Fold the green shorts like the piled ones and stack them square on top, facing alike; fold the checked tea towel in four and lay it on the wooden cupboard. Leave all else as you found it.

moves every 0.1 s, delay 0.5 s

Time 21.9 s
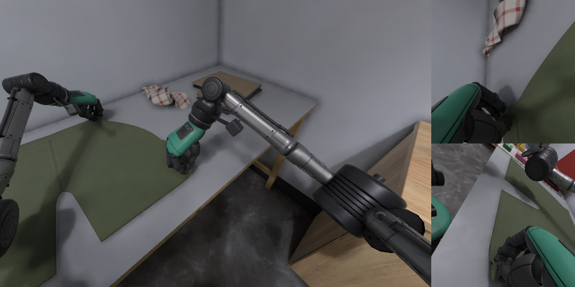C545 R480591318499600500414500450000t514547620i521556625m503557624r487552622l472554610e560567283 L383593377469594515458501409000t521454621i523438626m503442625r488447622l472445610e404568270 E500527

Ri500477489m502488495
Rt507530481r500499500l501499500
R500501501 L499505501
R499496501e502494503 L499501501
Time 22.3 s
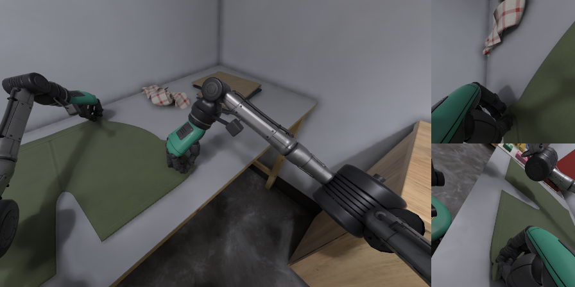C545 R480591318499600500414499450000t513547620i520556625m503557624r487552622l472554610e559567283 L384594376469594515458501409000t520454621i520439626m504444625r488447622l472445610e404568270 E500527

R498489500e503488506 L498496500498500501500
R497482498m501487494r500499499e502485506 L498490500i499528488
R495477495 L498485499
R494475494 L499483498t500474486i499524490m501509496
R493476493e495487506 L498485498499500500500t498481491i498520492m501507497
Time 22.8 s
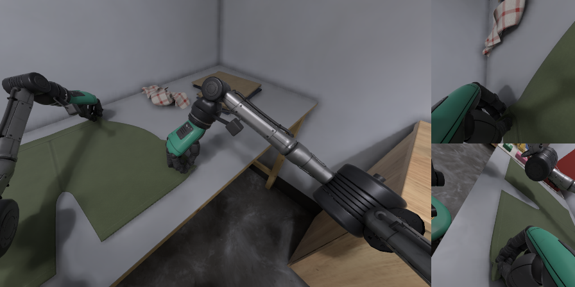C545 R480590318500600500414500450000t514547620i520556625m504557625r487552622l473553610e560566283 L384593376469594515458500409000t520454621i520438626m503444624r488448622l472446610e404567270 E500527

R491478493500499499500e497483507 L498487499t497488495i498516494m501505498
R490479491500498499500e496482507 L498488498t497487495i499516495r500501500l500501500
R488480489500498500500e493487505 L497489497
R487480488500498500500 L496488497
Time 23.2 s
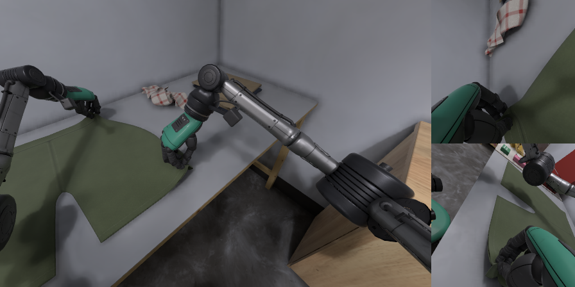C545 R478581316500600500414500450000t514547620i520556625m504557625r487551621l473553610e560561285 L383588376469594514458499409000t520455621i522438626m503443625r488448622l472446610e403565271 E500527

R485482486499498500500 L496490496
R484483485499498500500 L496491496
R482484484500498501500 L496492496
R482485484500498501500 L496492496
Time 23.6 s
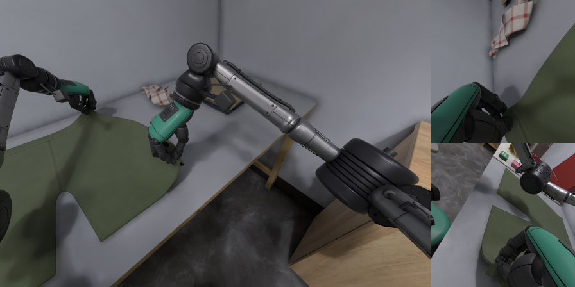C545 R474573313501600500415501448000t514547620i520556625m504557625r487551621l473553610e558555288 L382583375469594513458498409000t520456622i521439627m504443625r488449622l472447610e403563272 E500527

R482487484500498500500 L496494496
R484490486500498500500 L496496497
R487493488 L496498497
R492496492500499500500
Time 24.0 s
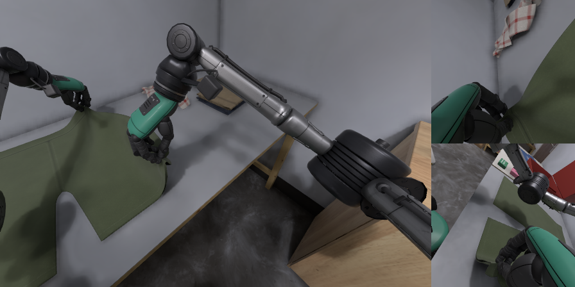C545 R468566307501600500416500445000t514547620i520556625m504557625r487551621l473553610e552552289 L381580374469594513458498409000t520456623i521439627m504443625r488449622l472447610e401562271 E500527

hold
hold
hold
hold
